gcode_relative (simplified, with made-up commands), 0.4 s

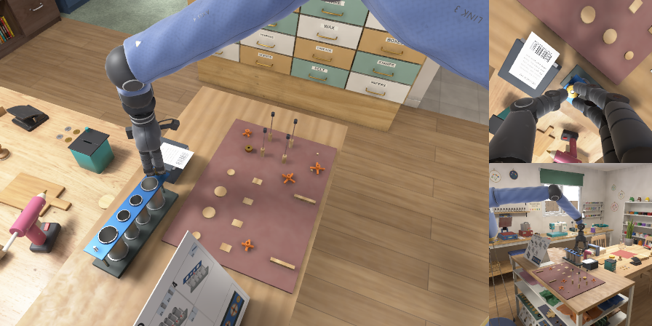R 951 -88 152, 1 1 -100, -81 59 0, 7, tips 0 -16 177, 15 14 178, -15 14 178. Base. Camera 366 212 909, 41 -49 -77, -75 -66 2

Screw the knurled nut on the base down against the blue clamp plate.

G91 G1 X-2.3 Y-0.8 Z-1.5 A0.2 B0.4 C-36.4 S7.2
